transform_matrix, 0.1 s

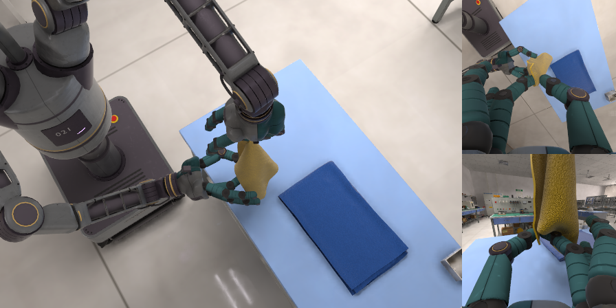R 625 451 954, 34 93 16, 94 -35 1, 0, tips 0 -15 233, 37 124 232, 0 13 236, -37 127 231. L 662 469 1244, -12 7 -99, 50 87 0, 0, tips 0 15 232, 37 -125 232, 0 -13 236, -37 -124 232. Camera 1093 176 2396, -34 17 -93, 54 84 -5
right matrix: -0.062 0.938 0.340 0.625 -0.147 -0.346 0.927 0.451 0.987 0.008 0.160 0.954; gripper: 0.000; thumb: 0.000 -0.015 0.233; index: 0.037 0.124 0.232; middle: 0.000 0.013 0.236; ring: -0.037 0.127 0.231
left matrix: -0.858 0.498 -0.125 0.662 0.493 0.867 0.074 0.469 0.145 0.002 -0.989 1.244; gripper: 0.000; thumb: 0.000 0.015 0.232; index: 0.037 -0.125 0.232; middle: 0.000 -0.013 0.236; ring: -0.037 -0.124 0.232

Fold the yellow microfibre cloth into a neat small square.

right matrix: -0.062 0.938 0.340 0.625 -0.147 -0.346 0.927 0.451 0.987 0.008 0.160 0.953; thumb: 0.000 0.004 0.225; middle: 0.000 -0.015 0.222; ring: -0.037 0.125 0.232
left matrix: -0.858 0.498 -0.125 0.662 0.493 0.867 0.074 0.469 0.145 0.002 -0.989 1.245; thumb: 0.000 -0.003 0.225; middle: 0.000 0.015 0.223
